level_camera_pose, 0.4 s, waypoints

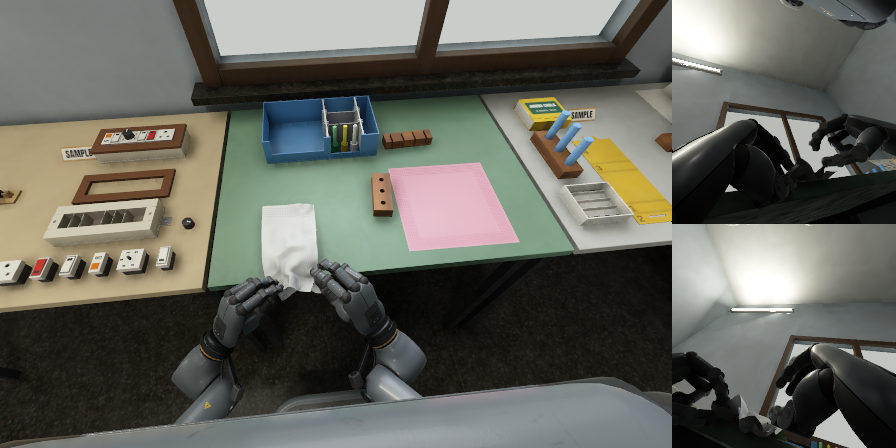R -29 541 245, -73 11 67, -2 -99 14, 24, tips 17 27 123, 25 67 125, 6 67 124, -13 40 67. L -120 576 233, 74 12 66, 3 98 -20, 5, tips 17 -34 123, 24 -56 124, 6 -55 124, -13 -40 64. Base. Camera 1362, 0 83 56, 100 0 0
R493635311427511567498401514024t500500500i500500500m500500500r500500500 L470644308574512566503598480005t500500500i500500500m500500500r500500500 B500500500

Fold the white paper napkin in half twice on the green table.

R493635311427512567498401515026t500498501i500501500m500501500r500500501 L470644308574512566503598480001t500498500i500502500m500501500r500499497
